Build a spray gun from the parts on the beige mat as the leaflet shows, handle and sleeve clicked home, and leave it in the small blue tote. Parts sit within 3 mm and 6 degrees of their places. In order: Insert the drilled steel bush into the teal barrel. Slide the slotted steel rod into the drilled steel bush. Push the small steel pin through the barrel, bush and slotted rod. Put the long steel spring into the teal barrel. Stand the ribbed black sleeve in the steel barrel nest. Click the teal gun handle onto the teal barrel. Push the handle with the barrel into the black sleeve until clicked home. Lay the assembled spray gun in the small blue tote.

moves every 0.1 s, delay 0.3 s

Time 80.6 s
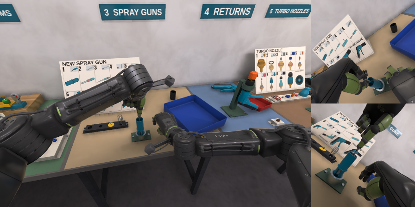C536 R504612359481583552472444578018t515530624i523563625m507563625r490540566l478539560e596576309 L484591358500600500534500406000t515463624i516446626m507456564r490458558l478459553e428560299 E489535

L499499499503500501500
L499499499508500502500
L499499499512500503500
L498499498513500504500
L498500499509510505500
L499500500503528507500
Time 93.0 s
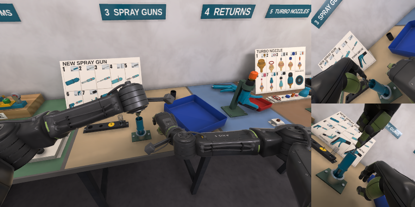C536 R504612359481583552472444578018t515530624i523563625m507563625r490540566l478539560e597576310 L484591359492597523529524407000t516461624i517444626m506455563r489458556l478459551e425564298 E489535

L498499499498524506500
L497499499498527507500
hold
L501499499500503501500
hold
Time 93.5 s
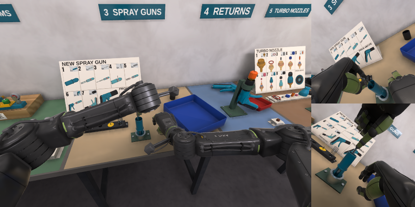C536 R502613356481583552472444578018t515530624i523563625m507563625r490540566l478539560e594577306 L481592356492597523535524409000t515461624i517444625m506455563r489458556l478459551e424566296 E489535

hold
L498499499499500499500
L499499500495500498500
L500499500490500496500
L501499500487500495500
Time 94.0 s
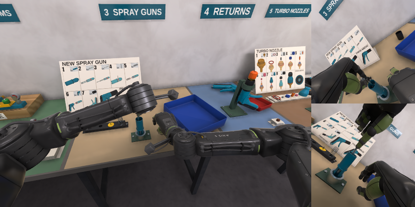C536 R504612359481583552472444578018t515530624i523563625m507563625r490540566l478539560e596576309 L483591358492597522532524408000t516461624i517444625m506455563r489458556l478459551e426565298 E489535

L501500500487500495500
L501500500487500495500t501494498i501509497r500499500
L501499500487500495500t501495499i501508498
L501499500487500496500t501493498i501509497
L501500500487498496500t501491497
